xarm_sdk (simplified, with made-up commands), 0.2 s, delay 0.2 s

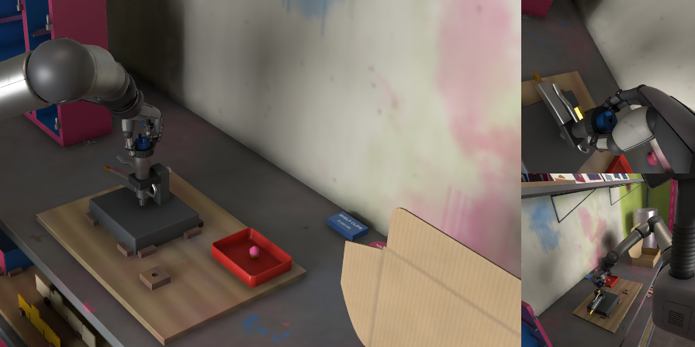R 489 -137 190, -1 0 -100, 96 29 -1, 37, tips 13 15 104, 20 64 105, 5 65 105, -9 34 54. Base. Camera -291 -1358 1003, 57 64 -51, 76 -64 4
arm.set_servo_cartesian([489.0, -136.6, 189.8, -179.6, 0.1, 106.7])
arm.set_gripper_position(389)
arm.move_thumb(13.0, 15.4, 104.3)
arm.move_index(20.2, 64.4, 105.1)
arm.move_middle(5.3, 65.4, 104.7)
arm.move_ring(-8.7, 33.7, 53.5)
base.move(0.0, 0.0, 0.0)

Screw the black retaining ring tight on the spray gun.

arm.set_servo_cartesian([490.6, -136.7, 190.2, -179.7, 0.2, 58.0])
arm.set_gripper_position(231)
arm.move_thumb(14.6, 35.4, 99.5)
arm.move_index(18.7, 54.7, 103.6)
arm.move_middle(4.6, 55.4, 102.3)
arm.move_ring(-8.6, 33.7, 50.8)
base.move(0.0, -0.1, 0.0)
